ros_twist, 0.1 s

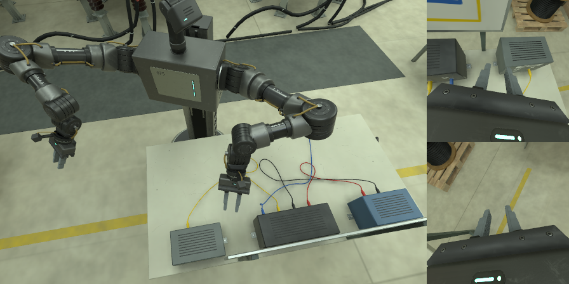R 562 -396 1005, 58 -33 -74, -50 -87 0, 32. L 563 340 1007, 72 7 -69, 10 -100 0, 32. Base. Camera 752 332 1828, -47 -13 -87, -25 97 -1

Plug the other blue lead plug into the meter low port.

right_twist: {linear: {x: 0.000, y: 0.000, z: 0.000}, angular: {x: 0.00, y: 0.00, z: 0.00}}
right_gripper: {position: 0.032}
left_twist: {linear: {x: 0.000, y: 0.000, z: 0.000}, angular: {x: 0.00, y: 0.00, z: 0.00}}
left_gripper: {position: 0.032}
cmd_vel: {linear: {x: 0.000, y: 0.000}, angular: {z: 0.52}}
